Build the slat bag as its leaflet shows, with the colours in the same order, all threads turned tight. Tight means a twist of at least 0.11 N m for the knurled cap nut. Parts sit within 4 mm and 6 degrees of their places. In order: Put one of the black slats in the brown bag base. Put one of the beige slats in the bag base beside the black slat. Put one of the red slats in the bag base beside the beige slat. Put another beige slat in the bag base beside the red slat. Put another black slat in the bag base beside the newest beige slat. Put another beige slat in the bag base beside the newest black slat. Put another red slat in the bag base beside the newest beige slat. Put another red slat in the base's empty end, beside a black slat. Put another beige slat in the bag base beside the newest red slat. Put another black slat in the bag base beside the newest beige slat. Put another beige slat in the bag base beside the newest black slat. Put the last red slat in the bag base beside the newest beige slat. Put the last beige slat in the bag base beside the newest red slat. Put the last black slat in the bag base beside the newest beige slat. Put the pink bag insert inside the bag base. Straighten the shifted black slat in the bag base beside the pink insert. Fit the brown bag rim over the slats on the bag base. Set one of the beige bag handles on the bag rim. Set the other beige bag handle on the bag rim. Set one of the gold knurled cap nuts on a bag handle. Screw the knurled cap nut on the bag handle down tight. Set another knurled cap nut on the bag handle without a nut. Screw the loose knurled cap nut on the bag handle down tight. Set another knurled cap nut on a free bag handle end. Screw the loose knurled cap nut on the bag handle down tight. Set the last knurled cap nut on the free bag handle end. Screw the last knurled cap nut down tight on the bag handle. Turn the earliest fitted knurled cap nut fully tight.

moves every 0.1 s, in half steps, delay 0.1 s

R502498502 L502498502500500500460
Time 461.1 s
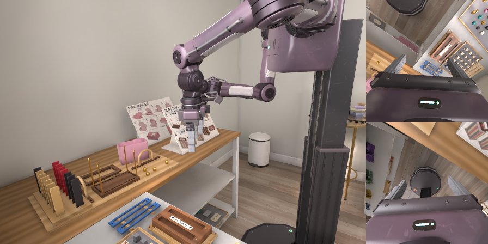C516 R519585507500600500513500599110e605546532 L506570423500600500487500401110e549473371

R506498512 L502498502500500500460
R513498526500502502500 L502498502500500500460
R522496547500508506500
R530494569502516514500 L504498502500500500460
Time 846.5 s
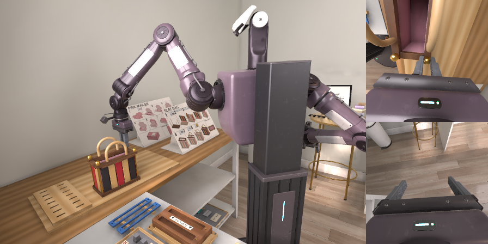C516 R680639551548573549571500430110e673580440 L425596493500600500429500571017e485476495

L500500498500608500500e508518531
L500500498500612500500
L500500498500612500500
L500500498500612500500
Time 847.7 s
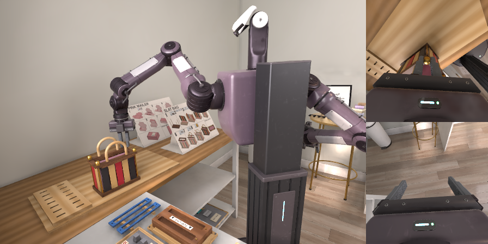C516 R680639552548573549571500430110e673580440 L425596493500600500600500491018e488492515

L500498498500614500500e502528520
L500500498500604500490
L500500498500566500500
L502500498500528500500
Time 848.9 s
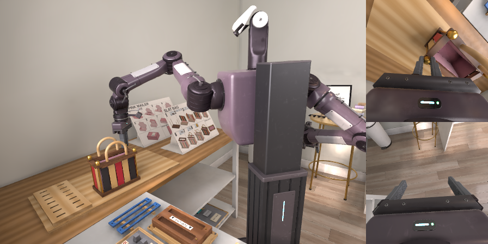C516 R680639551548573549571500430110e673580440 L425596493500600500477500403017e489502521

hold
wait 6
L502498498500500500510
L502498498500500500509
hold
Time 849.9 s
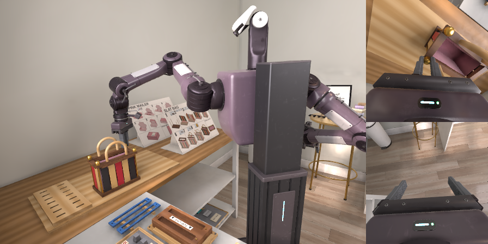C516 R680639552548573549571500430110e673580440 L425596493500600500470500405017e489502522

hold
hold
hold
L502490500
L502476500
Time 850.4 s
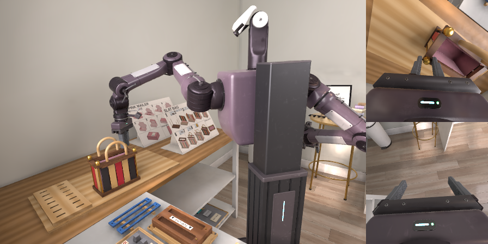C516 R680639551548573549571500430110e673580440 L425596493500600500470500404026e489502522

L502468498500490500503
L502468498500474500500e510472488
L500474498500460500500
L500482498502450500500
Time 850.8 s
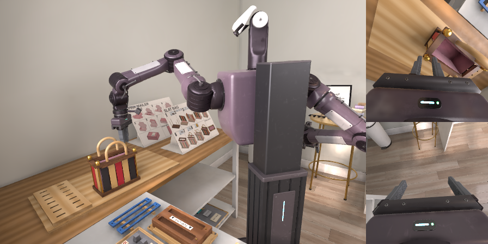C516 R680639552548573549571500430110e673580440 L425590493500600500479500402026e491498520

L500488498500446500500
L502490498500444500500
L502490500500444500500
L502490498500444500500
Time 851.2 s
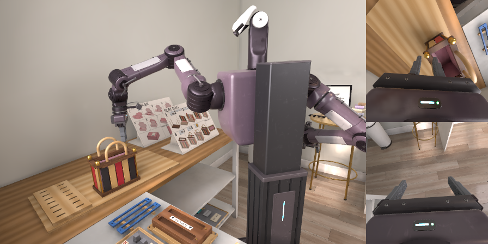C516 R680639551548573549571500430110e673580440 L425587493500600500519500402029e491494518

L500492498500444500500e504480487
L499498496500444500500e501480486
L499504496500444500500
L502508498500444500500
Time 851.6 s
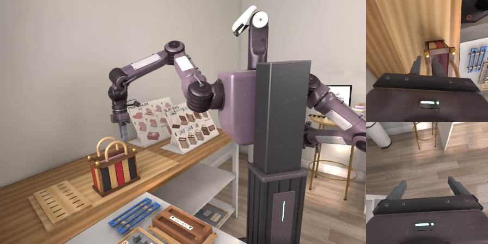C516 R680639552548573549571500430110e673580440 L425586493500600500558500419029e492490515

L502508498500444500500
L500508498500444500500
L500508498500448502500
L500506498500454502500
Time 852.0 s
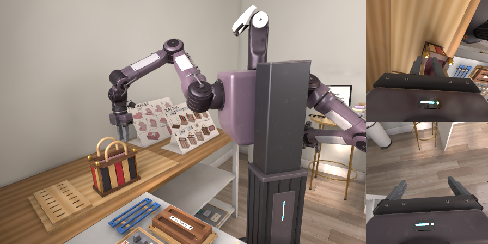C516 R680639552548573549571500430110e673580440 L425588493501600500587499450029e491489514

L502508500500468500500e497492493
L502510500500484500500
L502508498
hold
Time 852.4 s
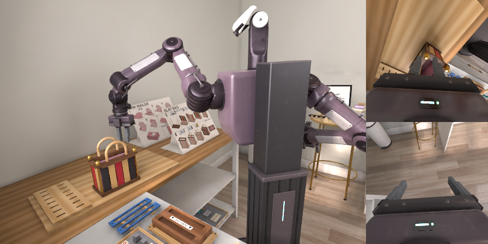C516 R680639551548573549571500430110e673580440 L425590493500600500596500473029e491487512

hold
hold
L500510498
L498522500
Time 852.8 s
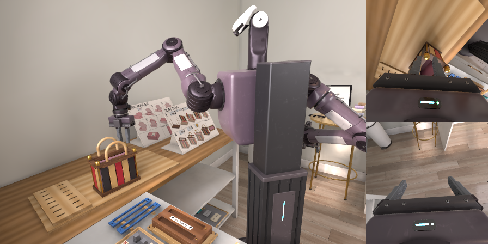C516 R680639552548573549571500430110e673580440 L425591493500600500596500473029e490488513

L498526500
L500520498500500500483
L502510498
hold
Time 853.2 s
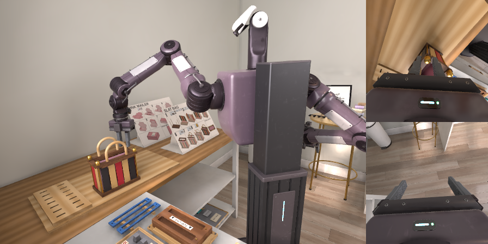C516 R680639552548573549571500430110e673580440 L425596493500600500596500473029e488490514

hold
hold
hold
L502498498500506500494
L502498498500528500500
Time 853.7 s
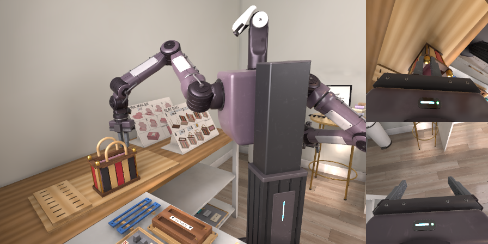C516 R680639552548573549571500430110e673580440 L425596493500600500596500473017e488490514

L500498498500552500500
L500498500500564500500
L502498500500562500490e500514508
L502498498502540500500
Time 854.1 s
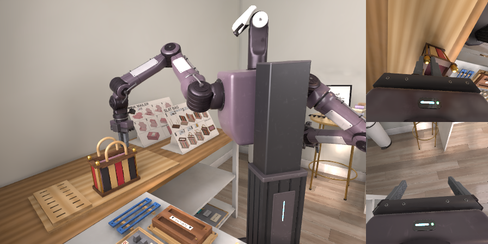C516 R680639551548573549571500430110e673580440 L425596493500600499583500444017e488493516

L502498498502520500500
L502500498500534500500
L500498498500560500500
L502498498500572500500
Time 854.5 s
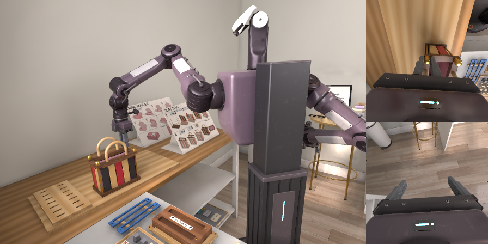C516 R680639551548573549571500430110e673580440 L425596493500600500564500424017e488495517

L502500498500574500500e502518512
L502500498500576500500
L502500498500572500500
L500500498500544500500
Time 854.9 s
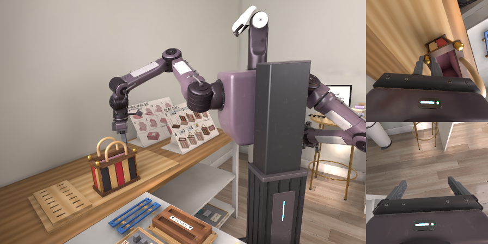C516 R680639552548573549571500430110e673580440 L425596493500600500515500401017e488499520

L500498498500516500500
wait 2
L502498498500502500510
L502498498500502500509
L502498498500500500500
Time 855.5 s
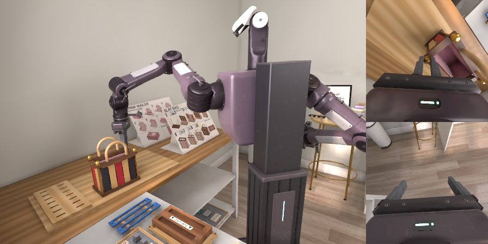C516 R680639552548573549571500430110e673580440 L425596493500600500495500400017e488501521

hold
hold
hold
L500490500
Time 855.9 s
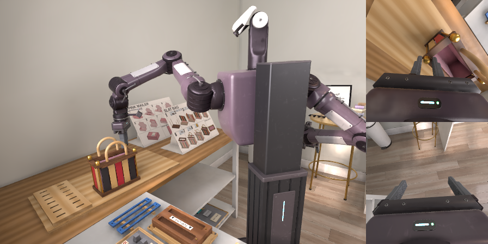C516 R680639551548573549571500430110e673580440 L425596493500600500495500400026e489501521

L500474498
L502448498500494500500
L502420498500484500500e526442475
L502400498500472500500e532418455
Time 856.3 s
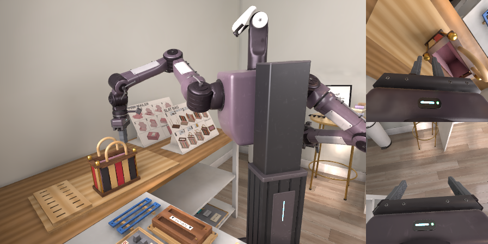C516 R680639552548573549571500430110e673580440 L425590493500600500497500400026e490498520

L502392498500458500500e534426453
L504400497500454500500e531444462
L509422494500462500500e529460470
L526450489500468500500
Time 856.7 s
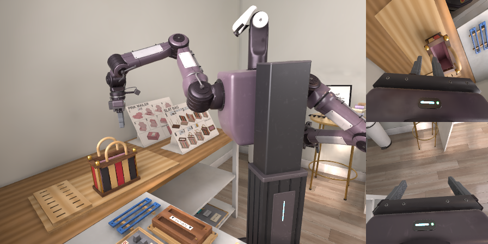C516 R680639551548573549571500430110e673580440 L425571493500600500520500402026e497483511

L551472480500466500500
L559484477500470500500
L547494481500480500500
L528500489
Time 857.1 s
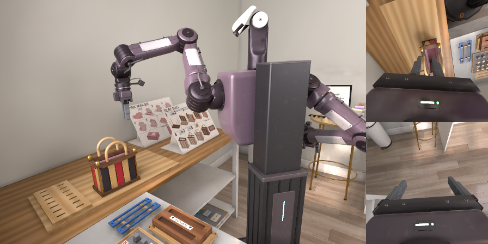C516 R680639552548573549571500430110e673580440 L434560490499600500547500412026e507479509

L511502494500498498500
hold
hold
hold
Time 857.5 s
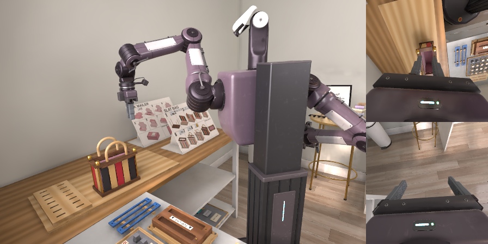C516 R680639552548573549571500430110e673580440 L438560488500600500551500414026e510479509

hold
L501494486500494500503
L503492473500488500500
L504510465500482500500
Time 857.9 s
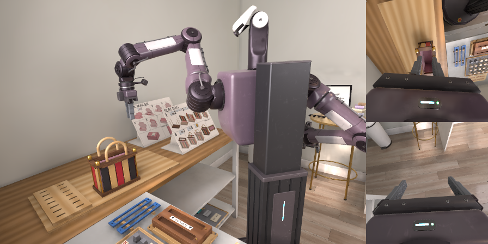C516 R680639552548573549571500430110e673580440 L438560487500600500553500415026e510479509

L503534461500472500500
L502564467500460500500e475512509
L501586475500454500500e466518513
L501594484500452500500e460524516
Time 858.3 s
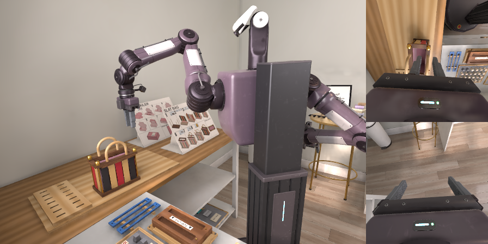C516 R680639551548573549571500430110e673580440 L439567480500600500569500428029e506480510

L500590490500454502500e460526516
L501570494500464502500e468520512
L501548496500478500500e475516507
L502528498500490500500e487510505
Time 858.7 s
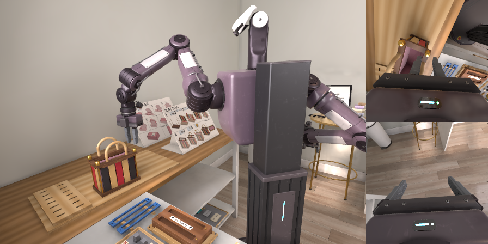C516 R680639552548573549571500430110e673580440 L439587478500600500590500456029e498485513

L502514498
hold
hold
hold
L502512502
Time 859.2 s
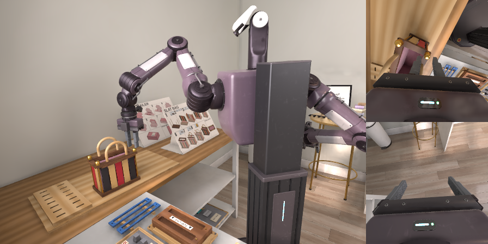C516 R680639551548573549571500430110e673580440 L439591478500600500591500458029e495486513

L505524503
L504526501
L500520498500500500483
L500510498
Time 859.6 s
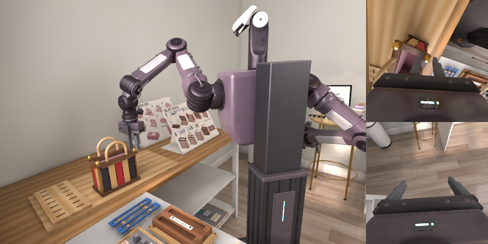C516 R680639552548573549571500430110e673580440 L440595478500600500591500458029e494488515

hold
hold
hold
hold
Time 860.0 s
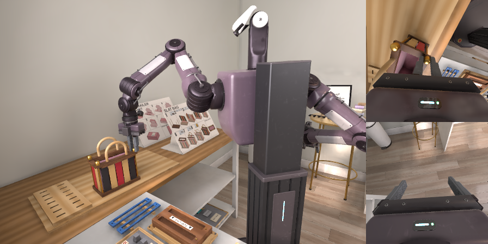C516 R680639552548573549571500430110e673580440 L439596478500600500591500458017e493489515

L502498498500504500494
L502498498500528500500
L502498498500554500500
L502500498500564500500
L502500500500562500490e499510506
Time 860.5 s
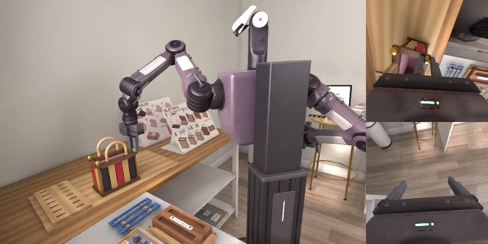C516 R680639551548573549571500430110e673580440 L439596478500600500580500440018e493491516

L502500498500540500500
L502500498500520500500
L502500498500534500500
L502500498500558500500
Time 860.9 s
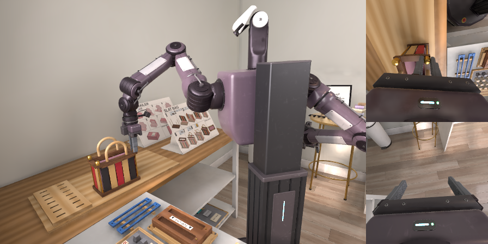C516 R680639552548573549571500430110e673580440 L439596478500600500559500419017e493492517

L500500498500572498500
L500500498500576498500e498514509
L500500498500576500500
L502500498500570500500
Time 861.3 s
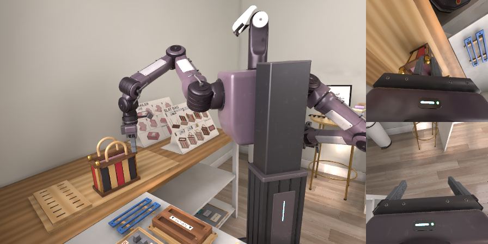C516 R680639552548573549571500430110e673580440 L439596478500600500512500401017e493495519

L502498498500544500500
L500498498500516500500
hold
hold
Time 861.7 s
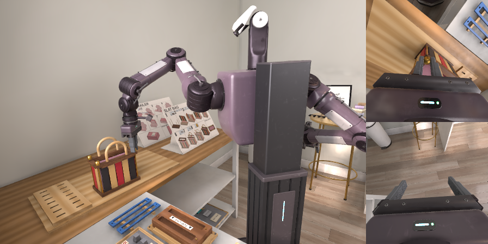C516 R680639552548573549571500430110e673580440 L440596478500600500479500402017e493498521

L500498498500500500510
L500498498500500500509
hold
hold
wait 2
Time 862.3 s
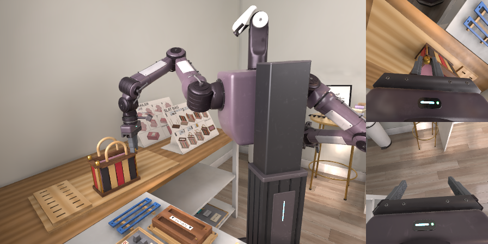C516 R680639551548573549571500430110e673580440 L439596478500600500479500402026e493498521

L502492498
L502476498
L502452498500496500500
L502430498500484500500e530462484
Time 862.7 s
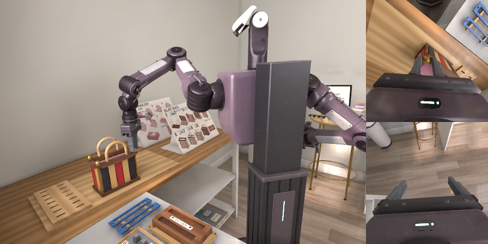C516 R680639552548573549571500430110e673580440 L439594478500600500479500402026e494497520

L502418500502468500500
L500414498502452500500
L500416498500446500500
L500418498500444500500
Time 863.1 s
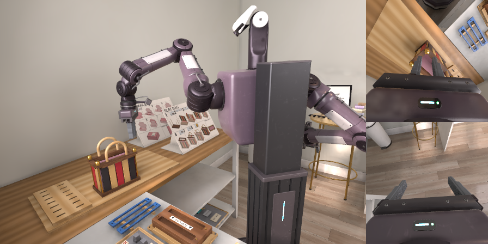C516 R680639551548573549571500430110e673580440 L440579478500600500496500400026e501488516

L500430498500452500500e532458465
L500450498500470500500e529458460
L500470498500484500500e521470470
Le508488486
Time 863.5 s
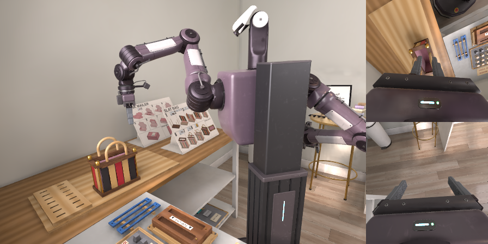C516 R680639552548573549571500430110e673580440 L440562478500600500535500406026e508479509

hold
hold
hold
hold
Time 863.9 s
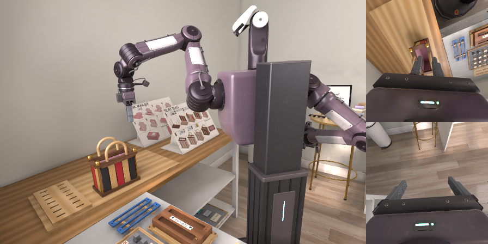C516 R680639552548573549571500430110e673580440 L439560478500600500538500407026e509477507

hold
hold
hold
hold
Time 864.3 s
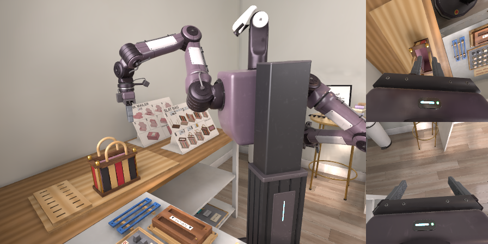C516 R680639551548573549571500430110e673580440 L439560478500600500537500407026e509477507

hold
hold
hold
hold
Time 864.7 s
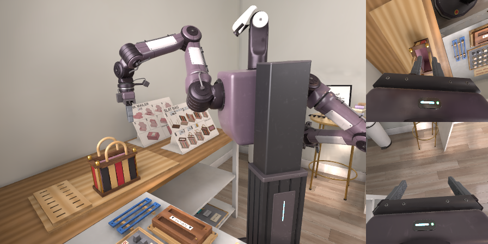C516 R680639552548573549571500430110e673580440 L439560478500600500537500407026e509477507

done
